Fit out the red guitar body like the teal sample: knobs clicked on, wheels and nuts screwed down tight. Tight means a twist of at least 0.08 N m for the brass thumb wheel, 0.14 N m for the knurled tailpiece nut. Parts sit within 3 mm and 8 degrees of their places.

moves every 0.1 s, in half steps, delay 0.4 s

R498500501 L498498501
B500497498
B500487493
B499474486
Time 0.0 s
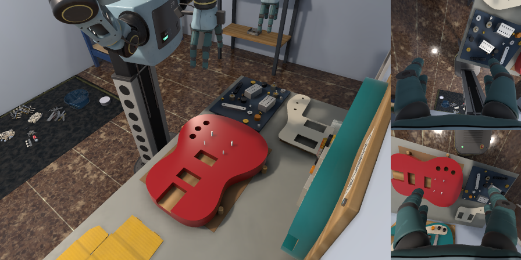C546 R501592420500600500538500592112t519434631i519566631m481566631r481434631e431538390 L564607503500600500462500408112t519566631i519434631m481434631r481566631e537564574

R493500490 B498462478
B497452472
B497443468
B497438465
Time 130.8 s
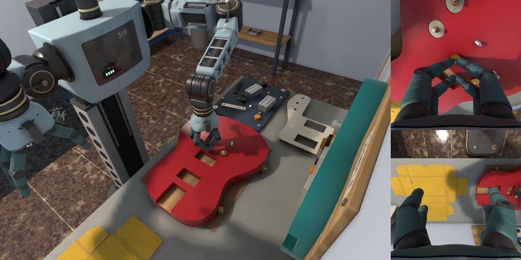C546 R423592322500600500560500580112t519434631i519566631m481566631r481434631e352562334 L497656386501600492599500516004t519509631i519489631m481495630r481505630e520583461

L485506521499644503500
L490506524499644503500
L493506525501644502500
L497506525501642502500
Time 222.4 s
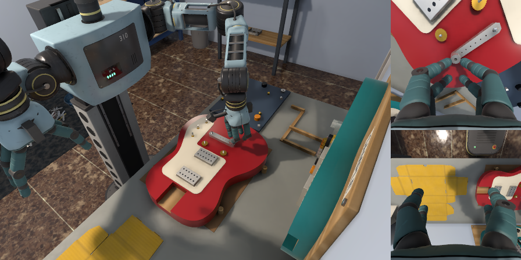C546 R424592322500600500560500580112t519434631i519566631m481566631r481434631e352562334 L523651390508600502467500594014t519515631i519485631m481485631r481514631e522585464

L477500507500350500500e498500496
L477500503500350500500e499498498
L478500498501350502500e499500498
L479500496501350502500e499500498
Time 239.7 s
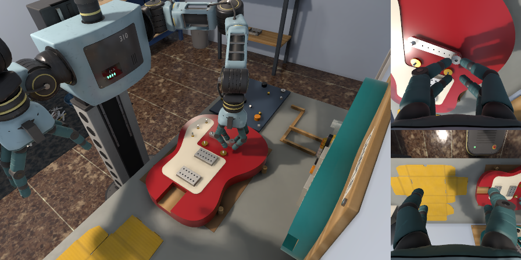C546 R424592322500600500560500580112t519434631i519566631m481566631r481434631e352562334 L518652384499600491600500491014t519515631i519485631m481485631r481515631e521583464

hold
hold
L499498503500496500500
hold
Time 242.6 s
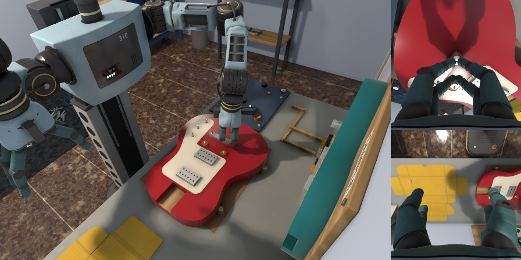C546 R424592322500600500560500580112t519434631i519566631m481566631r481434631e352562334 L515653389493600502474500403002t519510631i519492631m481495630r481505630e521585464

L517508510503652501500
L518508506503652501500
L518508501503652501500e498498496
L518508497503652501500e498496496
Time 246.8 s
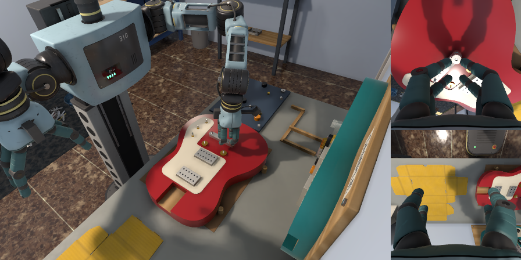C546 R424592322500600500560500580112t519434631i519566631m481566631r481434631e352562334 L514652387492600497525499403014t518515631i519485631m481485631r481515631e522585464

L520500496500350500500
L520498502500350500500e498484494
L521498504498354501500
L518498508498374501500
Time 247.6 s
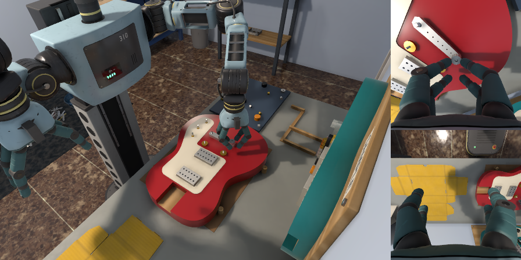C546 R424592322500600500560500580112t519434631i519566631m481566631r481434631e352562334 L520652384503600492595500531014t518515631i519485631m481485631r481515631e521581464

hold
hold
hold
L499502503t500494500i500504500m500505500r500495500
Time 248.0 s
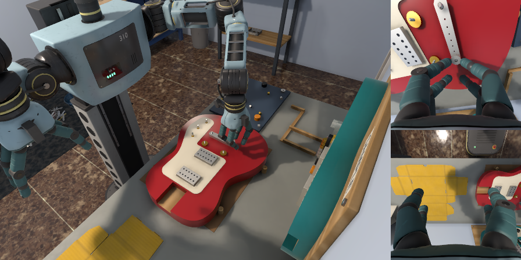C546 R424592322500600500560500580112t519434631i519566631m481566631r481434631e352562334 L521652385505600493578500562014t518515631i519485631m481485631r481515631e521581464

L499504503
L501506502t500494500i500504500m500505500r500495500
L499508503500502500500t500494499i500504500m500505500r500495500
L496508500500522500500t500494499i500504500m500505500r500495500
L492508497500548500500i500505500m500505500r500495500
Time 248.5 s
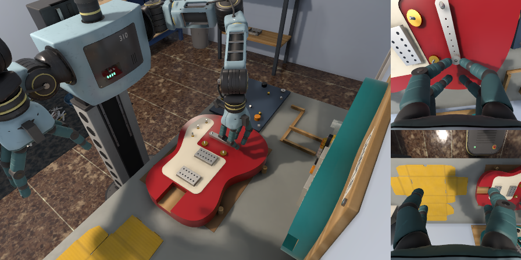C546 R424592322500600500560500580112t519434631i519566631m481566631r481434631e352562334 L521653385505600493578500563008t518511632i519487631m481488631r481512631e521581464

L487508495500586500500t500495500i500505500
L483510496498616501500t500499500i500505500
L478510498498638501500t500498499m500502499r500498499
L477510501498646501500t500488494i500515492m500516492r500484492
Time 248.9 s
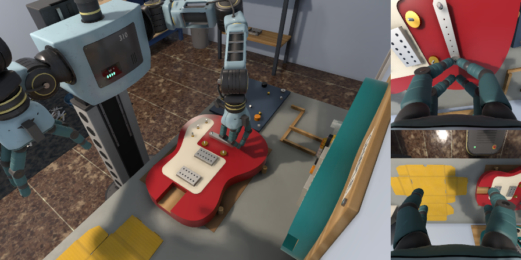C546 R423592322500600500560500580112t519434631i519566631m481566631r481434631e352562334 L521653385505600493583500555003t518508632i519489631m481493631r481507631e521581463

L477510507497650499500t500479488i500527482m500529481r500471481
L479510511498652501500t500472483i500536473m500536472r500464472e501512502
L478510516498652501500e501510502
L482508518500652500500e500510500
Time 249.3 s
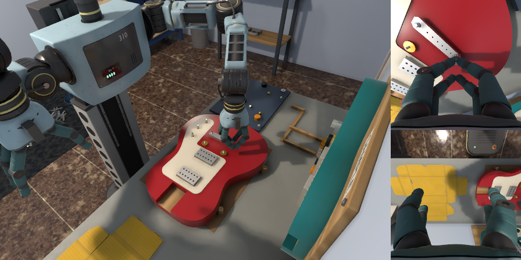C546 R423592322500600500560500580112t519434631i519566631m481566631r481434631e352562334 L519653384500600492600500502002t519509632i519491632m481493632r481507632e521583464

L485508521500652500500e500510500
L488508524501652502500e500512500
L493508525499650503500e500506500
L498508527501650502500e500506500
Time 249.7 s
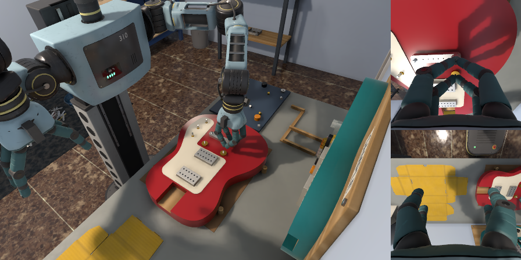C546 R424592322500600500560500580112t519434631i519566631m481566631r481434631e352562334 L515653385494600495562499421002t519509632i519491631m481495631r481505631e521584464

L502508525501652502500
L506508524501652502500
L511508521501652502500
L515508520501652502500
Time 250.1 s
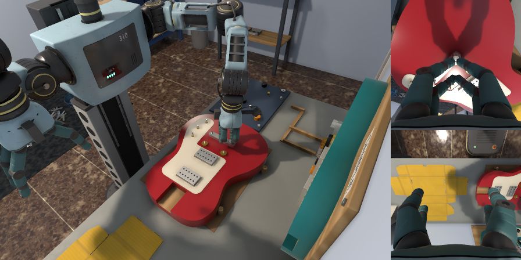C546 R424592322500600500560500580112t519434631i519566631m481566631r481434631e352562334 L514653389493600501485499401002t519509632i519491631m481495631r481505631e521585464

L517508515503652501500
L518508512503652501500
L520508507503650501500
L520508502502650499500
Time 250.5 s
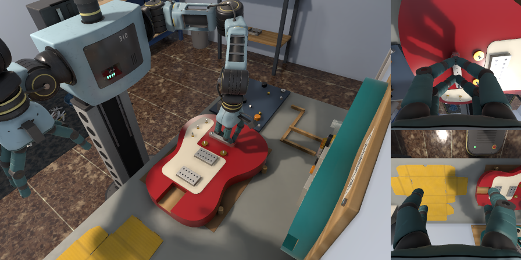C546 R424592322500600500560500580112t519434631i519566631m481566631r481434631e352562334 L516653392496600506417500444002t519509631i519491631m481495631r481505631e522585464

L519508499502652499500e499498498
L517508495502652499500e499498498
L515508489502652499500e498494496
L512508486502648499500e499502498
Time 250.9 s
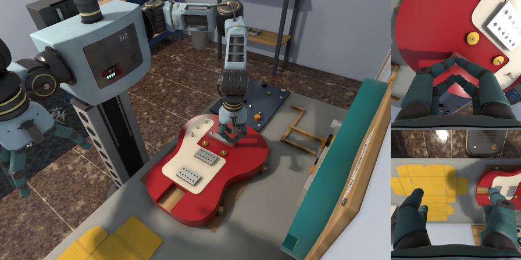C546 R423592322500600500560500580112t519434631i519566631m481566631r481434631e352562334 L519653392501600507401500513002t519508631i519491631m481495631r481505631e522586464

L508508488502630499500e499502498
L504508490502604499500
L501508493501568497500
hold
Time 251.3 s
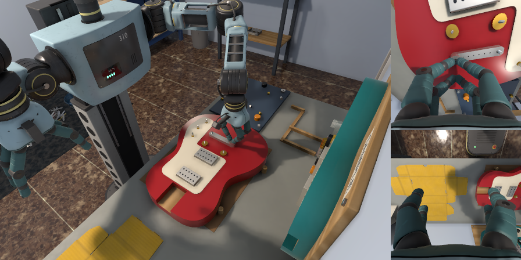C546 R423592322500600500560500580112t519434631i519566631m481566631r481434631e352562334 L522653391507600504441501581002t520508631i519491631m481495631r481505631e522585464

hold
hold
hold
hold
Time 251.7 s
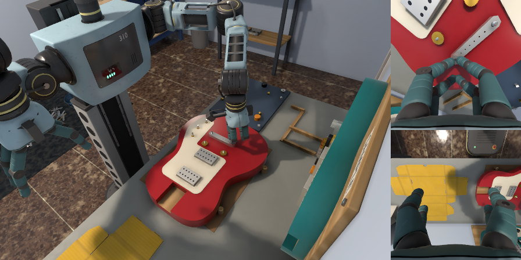C546 R423592322500600500560500580112t519434631i519566631m481566631r481434631e352562334 L523653389509600500492501600002t522508631i519490632m481495631r481505631e522585464

Lt498476486i500534477m500531477r500469477
Lt498490493i500518489m500514490r500486490
Lt497507499i500496498m500492499r500508499
Lt497513500i500488499m500484500r500517500
Lt497515501i500486501
Lt498514502i500485502m500489501r500511501
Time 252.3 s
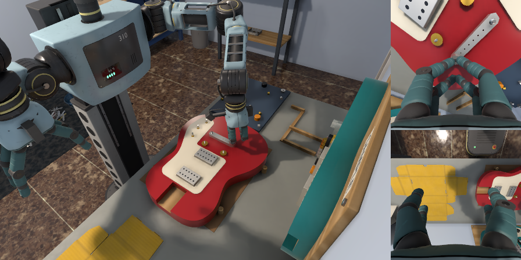C546 R423592322500600500560500580112t519434631i519566631m481566631r481434631e352562334 L523653388509600500494501600002t522508631i519490631m481495631r481505631e521585464

Lt499504501i500492501
Lt500499500i500499500
L499494503i500502500
L499486503
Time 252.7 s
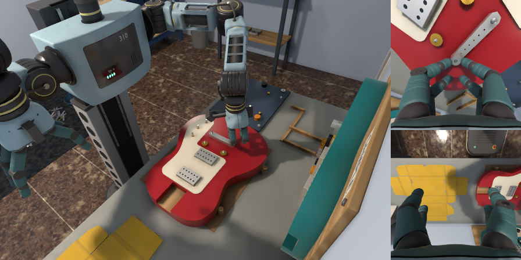C546 R424592322500600500560500580112t519434631i519566631m481566631r481434631e352562334 L523654388509600500495500600020t519519630i519483630m481483630r481517630e521585464

L505472511500494500500
L516460528500482500500
L535458559501458502500
L561464596501430502500
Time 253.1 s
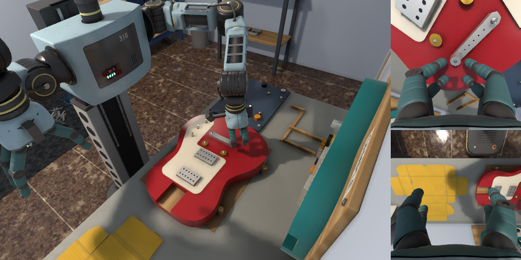C546 R424592322500600500560500580112t519434631i519566631m481566631r481434631e352562334 L523654388509600500495501600029t518522631i519477631m481479631r481521631e521585464

L582476629500404500500
L594486647500388500500
L596494657500380500500
L596500659501376502500
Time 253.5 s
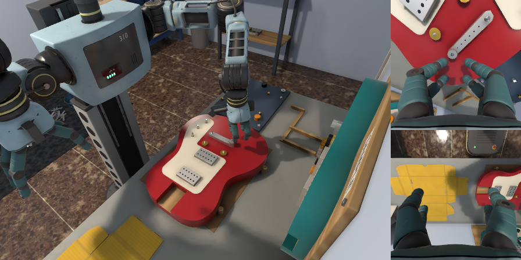C546 R424592322500600500560500580112t519434631i519566631m481566631r481434631e352562334 L526648393509600501482501598028t518522631i519478631m481479631r481521631e523582471

L595506660501376502500e487506609
L593510656503374501500e482502596
L592512654503376501500
L593516650502376499500
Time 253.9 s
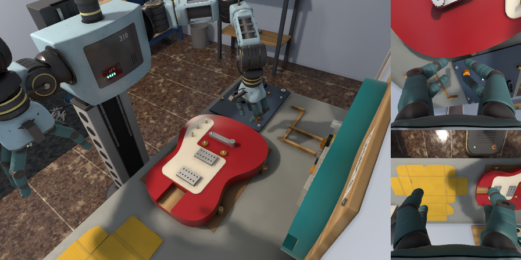C546 R424592322500600500560500580112t519434631i519566631m481566631r481434631e352562334 L541646416506600505430501571028t518522631i519478631m481479631r481521631e524582491

L590520644502376499500
L591528642502376499500
L588534633502382499500
L581542618502392499500
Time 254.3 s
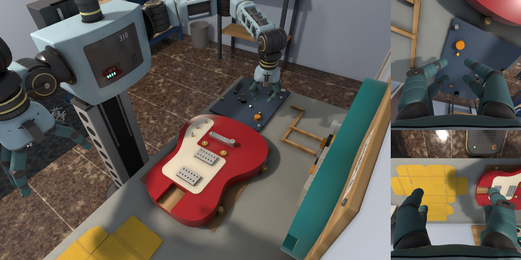C546 R424592322500600500560500580112t519434631i519566631m481566631r481434631e352562334 L554647437501600507402500519028t518522631i519478631m481479631r481521631e522583502

L565544594502414499500
L545546566502440499500
L527536539502464499500
L512522519
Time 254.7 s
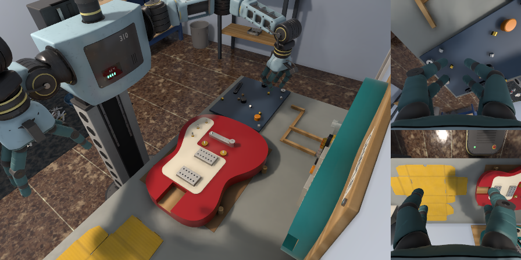C546 R424592322500600500560500580112t519434631i519566631m481566631r481434631e352562334 L569651459495600507412499453028t518522631i519478631m481479631r481521631e519585511

hold
hold
L498500501
hold
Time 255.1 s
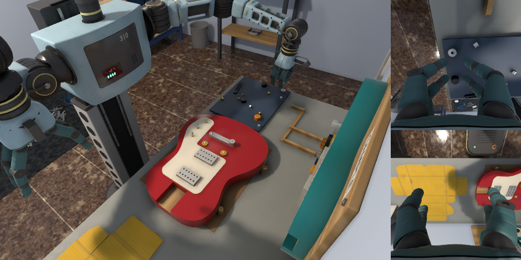C546 R424592322500600500560500580112t519434631i519566631m481566631r481434631e352562334 L577658472492600505437499422028t518522631i519478631m481479631r481521631e519588511

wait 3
L497500499
hold
L497500499
hold
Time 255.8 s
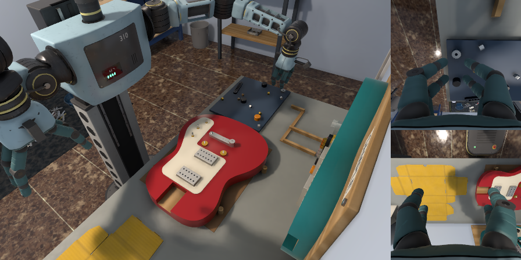C546 R424592322500600500560500580112t519434631i519566631m481566631r481434631e352562334 L578659473493600505440499420028t518522631i519478631m481479631r481521631e519588511

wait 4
L500508500
L499518498501500497500
L499528498
L499530498
L500522500
hold
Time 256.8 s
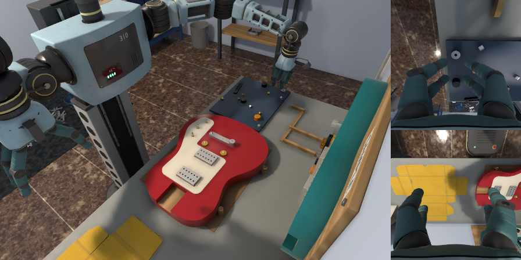C546 R424592322500600500560500580112t519434631i519566631m481566631r481434631e352562334 L578660473493600505440500420028t518522631i519478631m481479631r481521631e519589510

hold
hold
hold
Lt500496500i500504500m500504500r500496500
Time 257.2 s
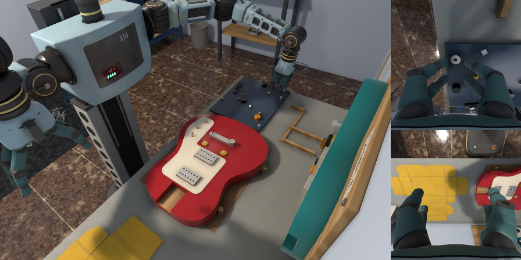C546 R424592322500600500560500580112t519434631i519566631m481566631r481434631e352562334 L578664472494600506439500420028t518522631i519478631m481479631r481521631e520590509

hold
Lt500496500i500504500m500504500r500496500
Lt500496500i500504500m500504500r500496500
Lt500496500i500504500m500504500r500496500
Lt500496500i500504500m500504500r500496500
Lt500496500i500504500m500504500r500496500
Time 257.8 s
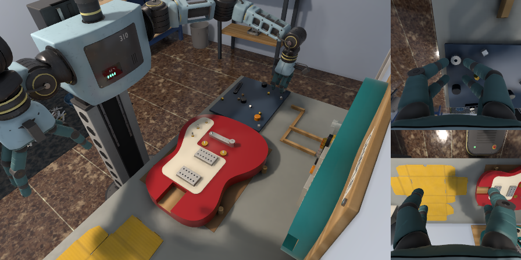C546 R424592322500600500560500580112t519434631i519566631m481566631r481434631e352562334 L578665472494600505439500420023t518519631i519481631m481481631r481519631e519590509

Lt500496500i500504500m500504500r500496500
Lt500496500i500504500m500504500r500496500
Lt500495500i500505500m500504500r500496500
Lt500495500i500505500m500504500r500496500
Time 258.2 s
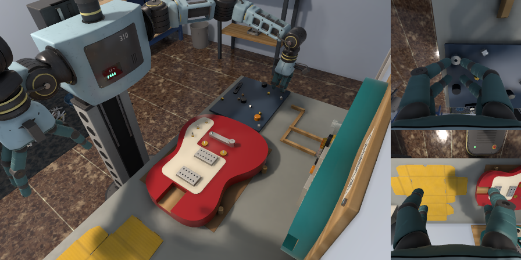C546 R424592322500600500560500580112t519434631i519566631m481566631r481434631e352562334 L578665472494600505440500420014t518515631i519485631m481485631r481515631e519590509

Lt500495500i500505500m500504500r500496500
Lt500497500i500501500m500504500r500496500
Lt500498499i500503499m500501500r500499500
Lt500495498i500508497m500505498r500495498
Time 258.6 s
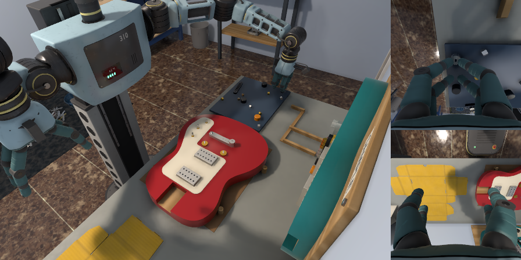C546 R424592322500600500560500580112t519434631i519566631m481566631r481434631e352562334 L578664472494600505440500420006t518510631i519489631m481490631r481510631e519590510

Lt500492496i500513494m500509495r500491495
Lt500490495i500515493m500511494r500488494
hold
L498496501r500490495
L498488501
L496472500500496500500
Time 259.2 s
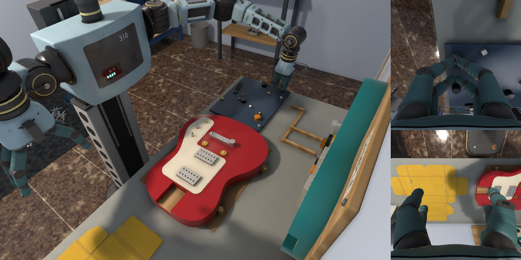C546 R424592322500600500560500580112t519434631i519566631m481566631r481434631e352562334 L578664472494600505440501420002t518508632i519490632m481494630r481506630e519590510

L491450493500492500500
L470436474500470500500
L437430442498436501500e490474517
L407438411498402501500e492474516
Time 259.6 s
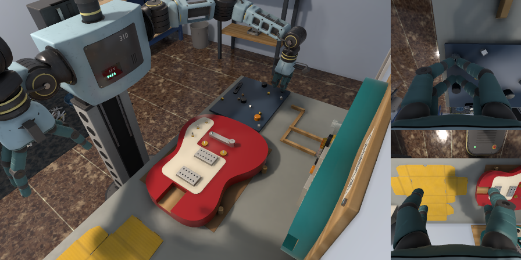C546 R424592322500600500560500580112t519434631i519566631m481566631r481434631e352562334 L578664472494600505440501420002t518508631i519490632m481494630r481506630e519590510

L386448387498376501500
L377458376501364502500
L376466369499358503500
L378474369499356503500
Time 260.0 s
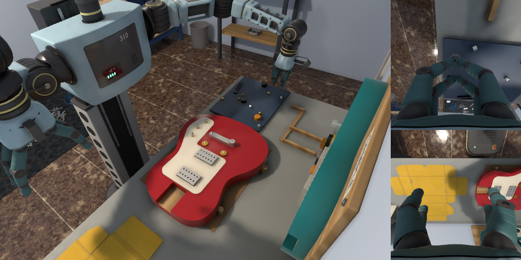C546 R424592322500600500560500580112t519434631i519566631m481566631r481434631e352562334 L575655469493600504451500413002t518508631i519490632m481494630r481506630e518587512

L383480369498354501500
L386482372498354501500e520486448
L388486376496354502500e522478432
L391488378496354502500e522476422
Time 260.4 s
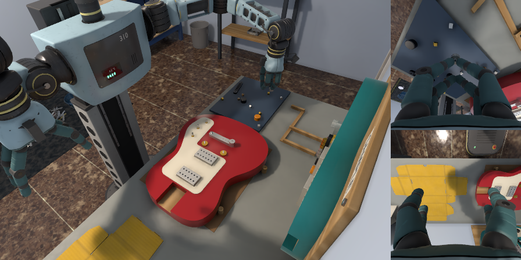C546 R424592322500600500560500580112t519434631i519566631m481566631r481434631e352562334 L555648447493600498528500404002t518508631i519490632m481494630r481506630e518584512

L391494383496354502500
L392496387496354502500
L394500390496356502500
L398506400496362502500
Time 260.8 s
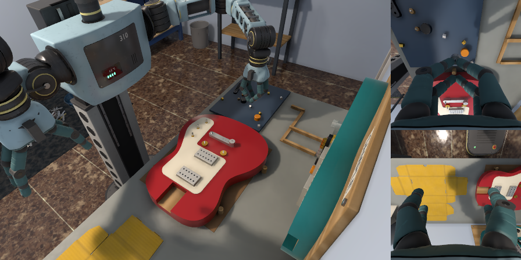C546 R424592322500600500560500580112t519434631i519566631m481566631r481434631e352562334 L537645427497600493588499453002t518508631i519490632m481494630r481506630e521581503

L405512412498374501500
L419518430498396501500
L441522451498422501500
L462520470498450501500
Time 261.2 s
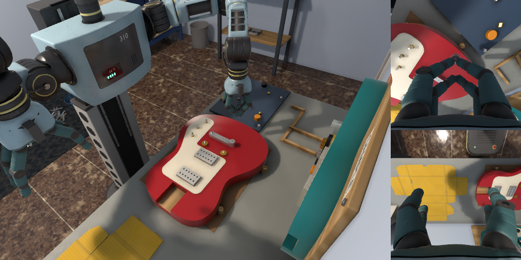C546 R424592322500600500560500580112t519434631i519566631m481566631r481434631e352562334 L521644409504600492595499530002t518508631i519490632m481494630r481506630e524578487

L481514486
hold
hold
L499500503498500501500
